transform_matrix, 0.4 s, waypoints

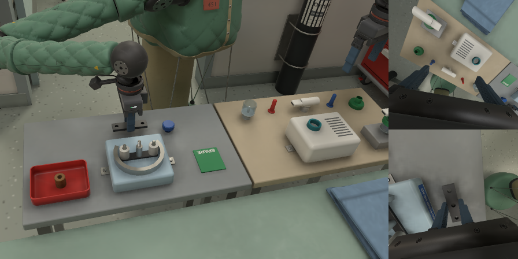R 451 -554 32, 0 0 -100, -94 33 0, 25. L 742 -21 252, 0 0 -100, 0 -100 0, 110. Camera 1117 -939 752, -53 50 -68, 60 79 12
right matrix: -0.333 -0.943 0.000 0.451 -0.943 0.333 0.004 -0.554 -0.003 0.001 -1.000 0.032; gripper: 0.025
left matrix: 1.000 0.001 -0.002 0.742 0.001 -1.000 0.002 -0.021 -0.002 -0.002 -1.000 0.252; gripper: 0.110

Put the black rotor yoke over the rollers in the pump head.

right matrix: -0.332 -0.943 0.001 0.468 -0.943 0.332 0.002 -0.560 -0.003 -0.001 -1.000 0.116; gripper: 0.001
left matrix: 1.000 0.001 -0.001 0.742 0.001 -1.000 0.001 -0.021 -0.001 -0.001 -1.000 0.252
